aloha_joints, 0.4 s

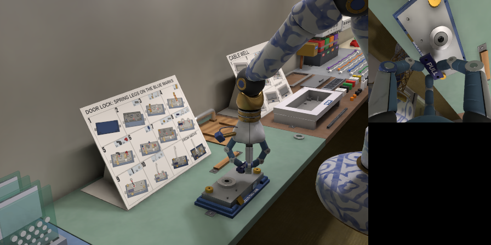R joints -61 34 -56 126 42 42 46, 411 85 905, 0 -1 -100, 34 -94 1, 26, tips 0 -20 132, 21 12 132, -17 9 131. Torso joints 549. Base. Camera 136 1042 1426, 41 -84 -36, -90 -43 -2
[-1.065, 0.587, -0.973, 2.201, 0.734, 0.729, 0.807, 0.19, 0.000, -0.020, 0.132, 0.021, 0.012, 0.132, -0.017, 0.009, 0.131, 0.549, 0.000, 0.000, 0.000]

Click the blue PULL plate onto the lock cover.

[-1.117, 0.685, -0.871, 2.100, 0.802, 0.731, 0.937, 0.08, 0.000, -0.018, 0.131, 0.017, 0.008, 0.130, -0.014, 0.009, 0.131, 0.549, 0.000, 0.000, 0.000]
